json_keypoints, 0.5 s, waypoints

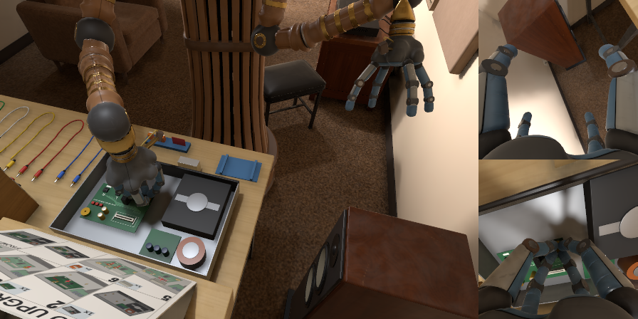R 701 -195 61, 0 1 -100, 97 25 0, 8, tips 0 -14 179, 13 -1 178, -1 14 179, -15 -1 179. L 502 489 229, 58 -1 -82, 0 -100 0, 195, tips 0 110 179, 110 0 179, 0 -110 179, -110 0 179. Base. Camera 1125 76 753, -63 -1 -78, -2 100 0
{"right": {"points": [701.5, -195.6, 180.5, 687.2, -198.5, 60.6, 714.6, -191.2, 60.5], "thumb": [0.0, -14.2, 178.9], "index": [13.5, -1.1, 178.4], "middle": [-0.7, 13.8, 178.7], "ring": [-14.7, -0.9, 178.5]}, "left": {"points": [432.8, 489.1, 326.7, 501.4, 380.8, 228.9, 502.4, 596.2, 228.3], "thumb": [0.0, 109.7, 178.9], "index": [109.8, 0.0, 178.8], "middle": [0.0, -109.8, 178.8], "ring": [-109.8, 0.0, 178.8]}, "base": [0.0, 0.0, 0.000]}

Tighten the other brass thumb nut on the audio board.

{"right": {"points": [700.8, -193.7, 175.6, 690.7, -183.3, 55.6, 710.8, -204.0, 55.6], "thumb": [0.0, -13.7, 178.8], "index": [15.4, 3.1, 179.4], "middle": [-0.5, 14.0, 178.8], "ring": [-14.9, -0.3, 179.6]}, "left": {"points": [433.3, 489.3, 326.7, 501.9, 381.0, 228.9, 502.9, 596.4, 228.3]}}
